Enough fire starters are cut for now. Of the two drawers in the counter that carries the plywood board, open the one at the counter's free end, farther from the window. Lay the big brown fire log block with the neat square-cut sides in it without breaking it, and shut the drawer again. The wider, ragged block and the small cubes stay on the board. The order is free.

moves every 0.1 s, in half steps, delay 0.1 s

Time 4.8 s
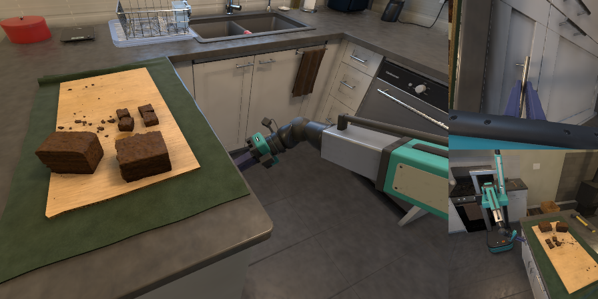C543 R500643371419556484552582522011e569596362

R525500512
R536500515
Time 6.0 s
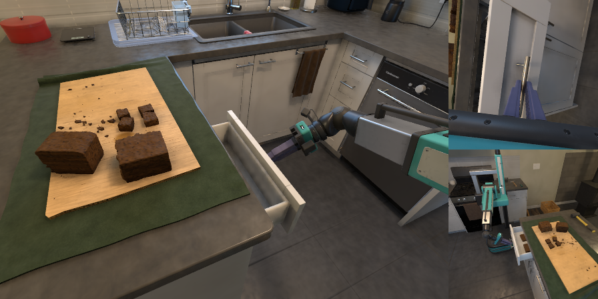C543 R540643388418555483551583522011e605597378

R606502548503502496500
R606502546
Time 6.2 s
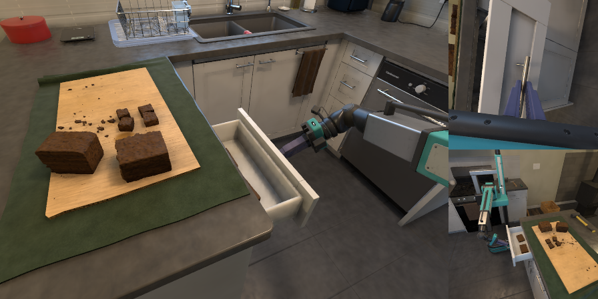C543 R550643392418555483551583522011e614597382

R606502548
R604502546
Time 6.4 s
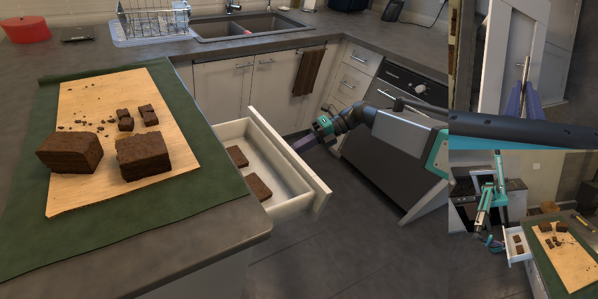C543 R560643397419556483552583522011e622597386

R595502542
R582502536
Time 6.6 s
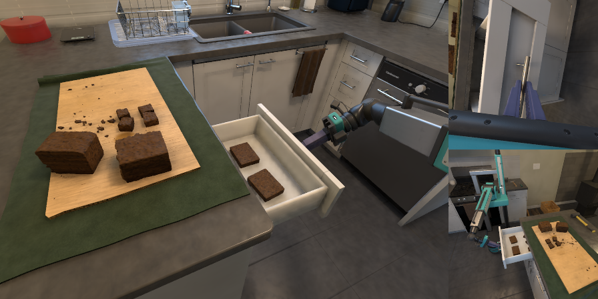C543 R570643401419556483552583523011e630597390

R563502527
R545502521
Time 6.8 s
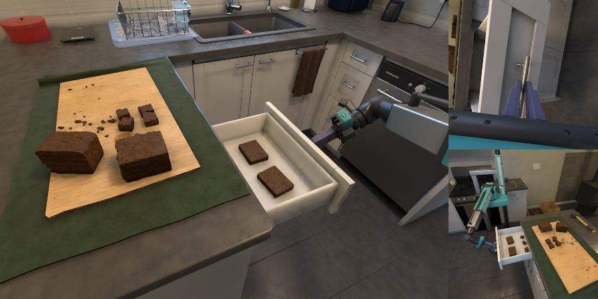C543 R577643404419556483552583523011e635597393

R532502515
R527502512
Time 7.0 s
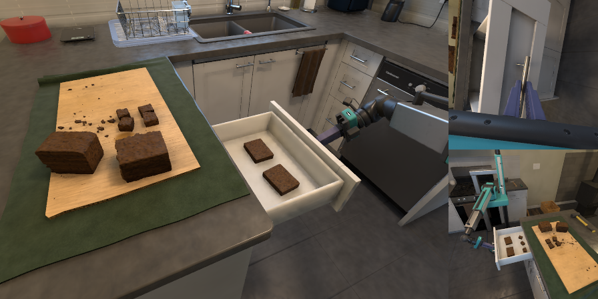C543 R580643405419556483552583523011e637597394

R521502511
hold
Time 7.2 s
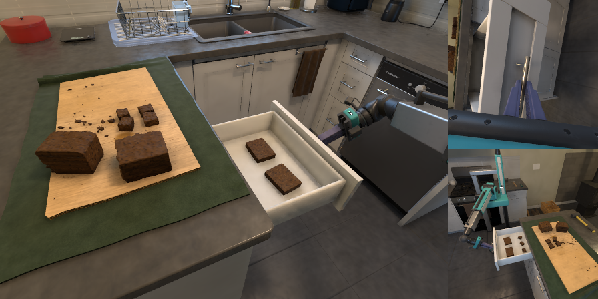C543 R581643406419556483552583523011e638597394

hold
hold
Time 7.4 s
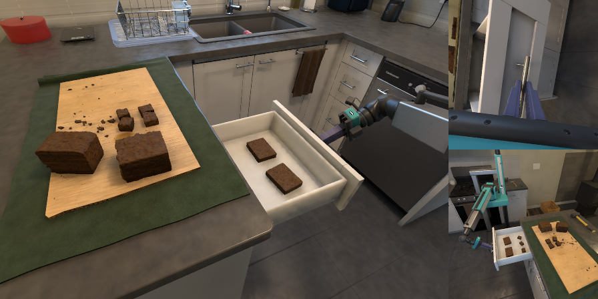C543 R582643406419556483552583523011e638597394

R511502506502502498523
hold
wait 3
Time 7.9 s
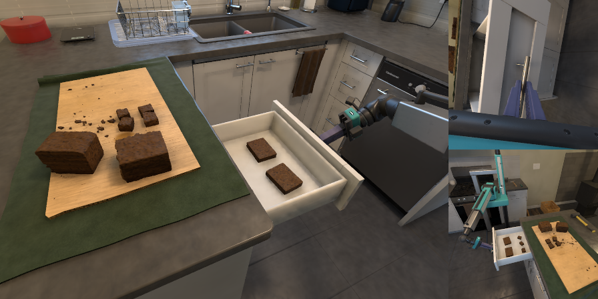C543 R582644406419556483552582523023e638597394

R504498503
hold
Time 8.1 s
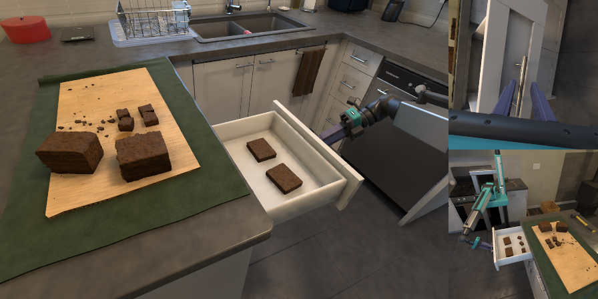C543 R583644407419556484552582523034e639597394

hold
R512490504503500494500
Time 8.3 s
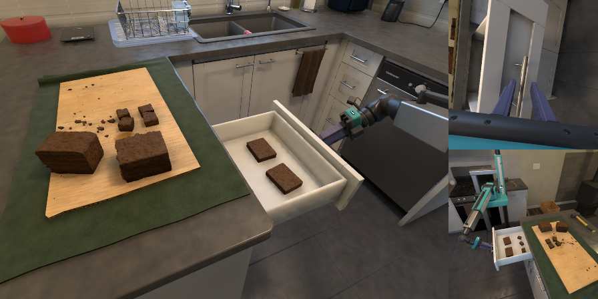C543 R583644407419556484553582523034e639597394

R533474507506500487500
R539448510509500479500
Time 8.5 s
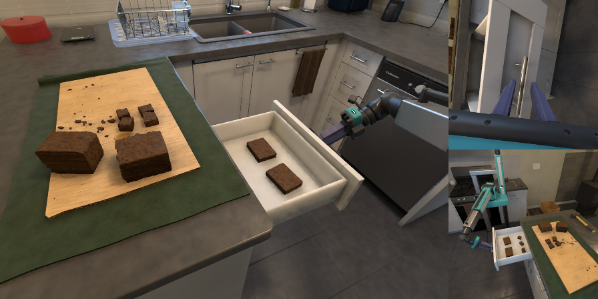C543 R586641407422560485556579525034e640592394

R527424510512502475500
R507408507514504474500
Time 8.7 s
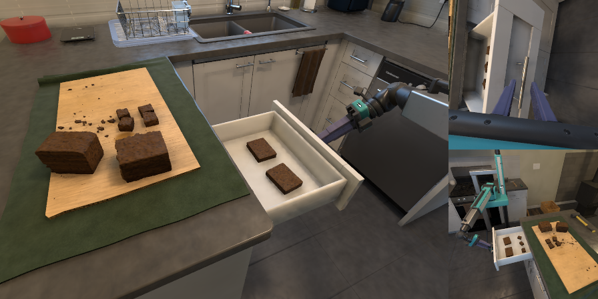C543 R589633409427568488563573527034e639581392

R491402505516504474500
R476406498516502474540
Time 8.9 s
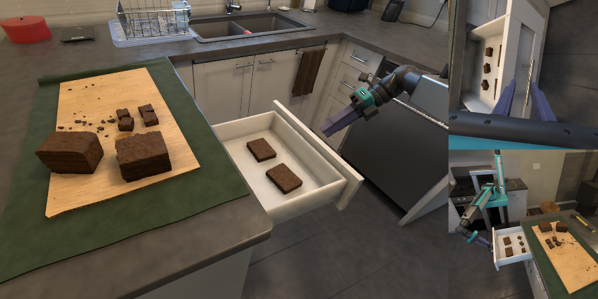C543 R589623409434575494570564530034e635568389

R457416490514502474540
R438432481514502474540
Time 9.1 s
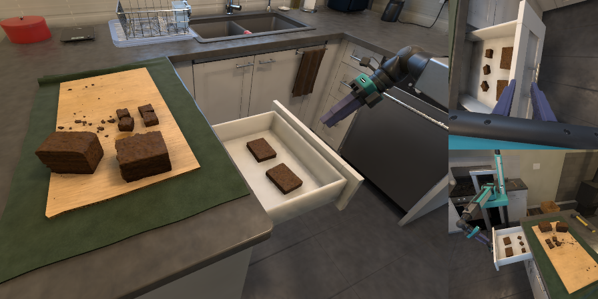C543 R585614408442581498576555533042e627556384

R423452473514502476540
R414468467513502478540
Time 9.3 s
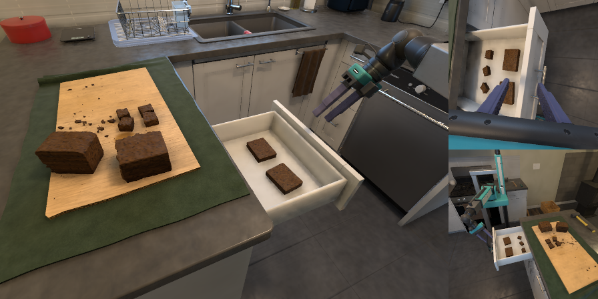C543 R577608405450586503581546535074e615549379

R408480462511500479536
R407486462511500481500
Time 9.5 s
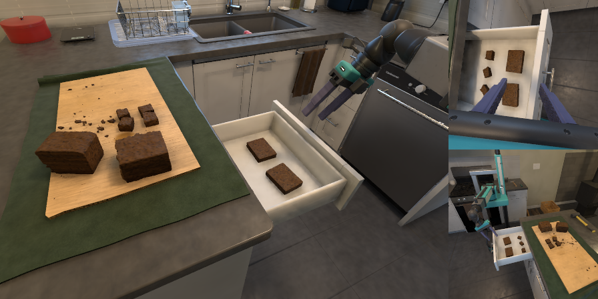C543 R567606401457590507585538537074e603544372

R408490462511500481500
R409492460511500481500
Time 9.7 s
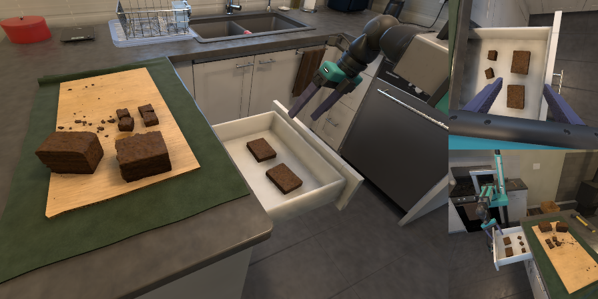C543 R557605397464593511588530538110e591542366

R407492460511500481500
R408492462509500481500
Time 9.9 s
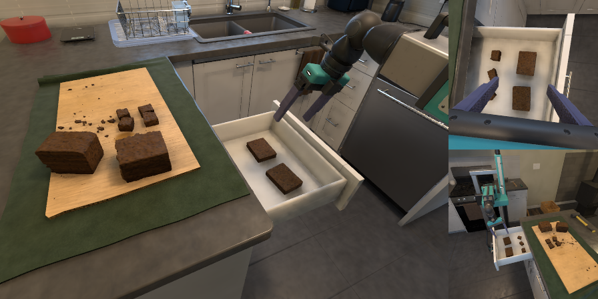C543 R548604393471594515589522539110e579540361

R414492463509500483500
R430492469508500487500
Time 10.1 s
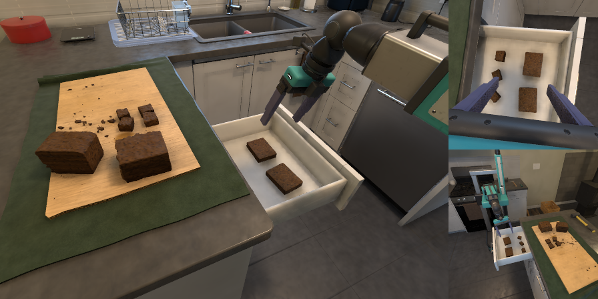C543 R538603389477596518591514539110e568539356

R449494478505500491500
R469496487503500494500
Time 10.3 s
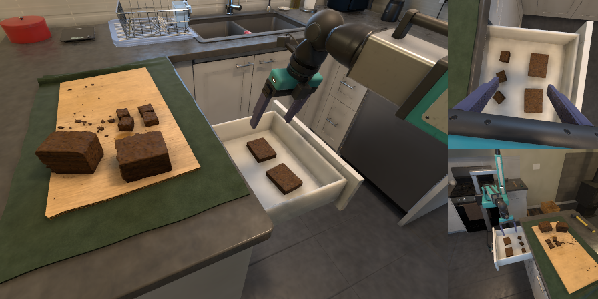C543 R533603387481596520591510539110e560538353

hold
hold
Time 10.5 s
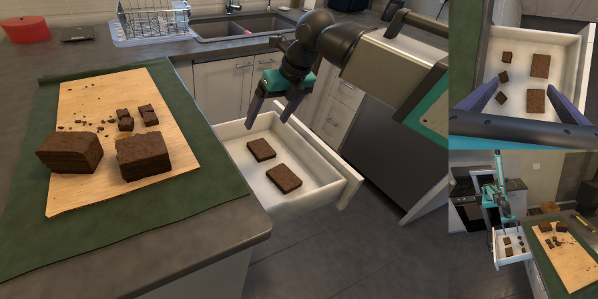C543 R531602386482596521591508539110e558538352

hold
R500500500
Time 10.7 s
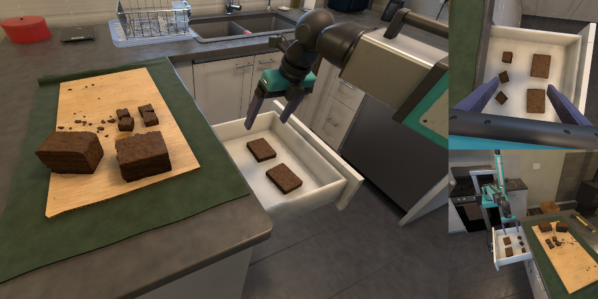C543 R531602386482596521591509539110e559538352

R494498499500498500500
R471486492502492500500
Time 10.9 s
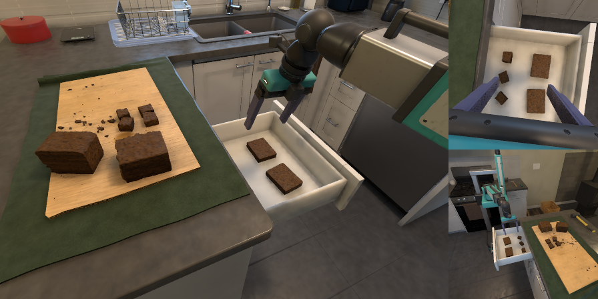C543 R531602386482596520591509540110e558538352

R444472484502484500500
R419460474504476503500
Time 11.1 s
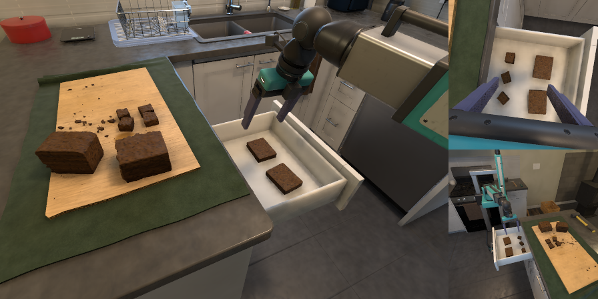C543 R525599384481596520589508545110e554535351

R405454470504472503500
R397454469504470503500
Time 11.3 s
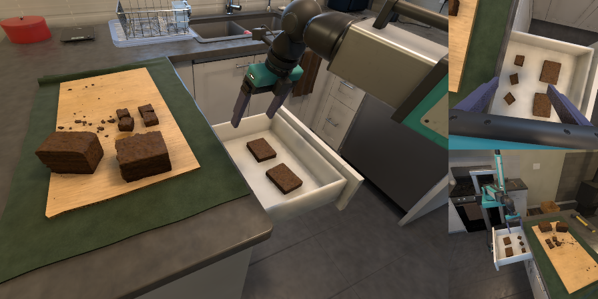C543 R516595381478596520584508554110e547532349

R393458468504468503500
R394460466504468503500
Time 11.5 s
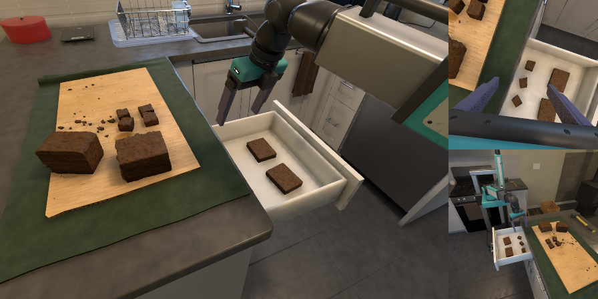C543 R504590378475595518577508563110e539528347

R394462466503468505500
R392468466505468505500
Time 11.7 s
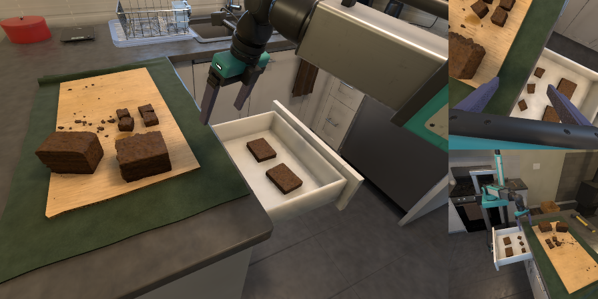C543 R493586374472595516569508572110e530525346

R390474466505468505500
R390478466504466503500
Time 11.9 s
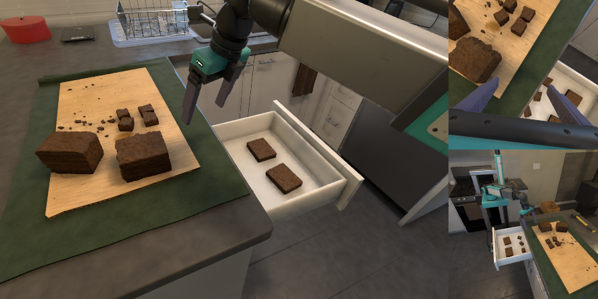C543 R481583370469594515560507580110e522522344

R390480466504466503500
R388484463503466505500
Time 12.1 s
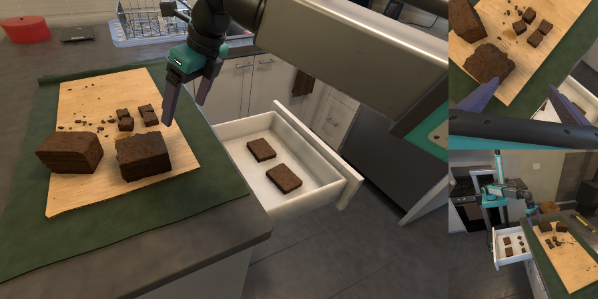C543 R470581367467594512550506587110e512521343

R388490463505466505500
R388494463505468505500
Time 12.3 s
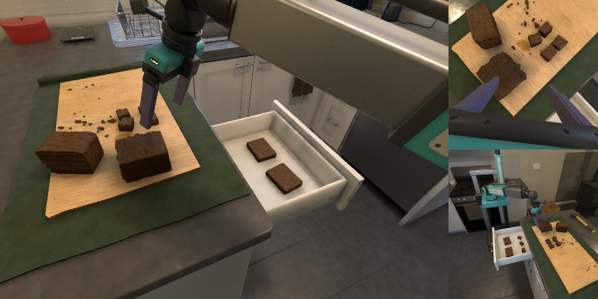C543 R458580363465593510538505592110e503520342

R388496463503468505500
R388498463503466505500
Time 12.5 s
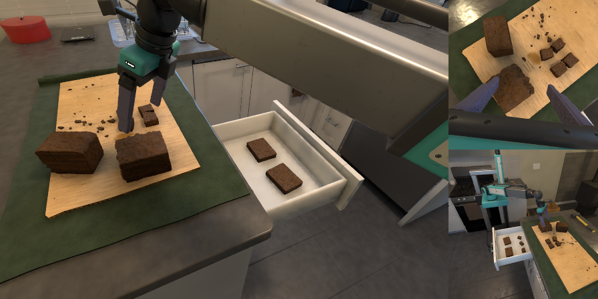C543 R446580359463593507527504596110e493519341

R390500466506466503500
R394500464506468503500
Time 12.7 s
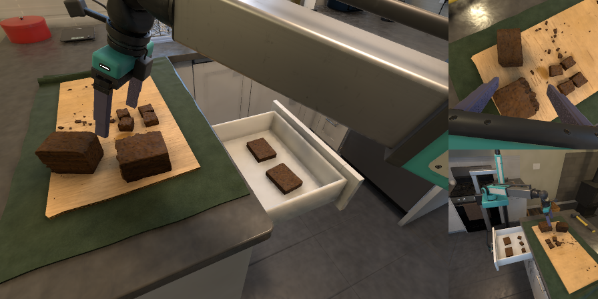C543 R434580355461592504515502599110e483520340

R404500468503472505500
R429500477501478504500
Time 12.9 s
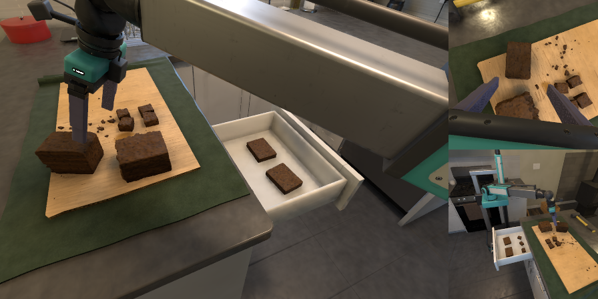C543 R424580352460592501504501600110e473520339

R452498485502486502500
R477498493502492502500
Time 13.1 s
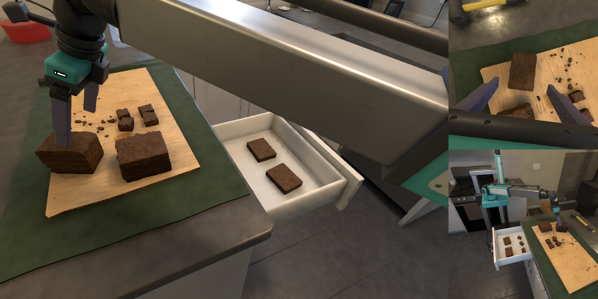C543 R418580350460592499498500600110e468520339

hold
hold
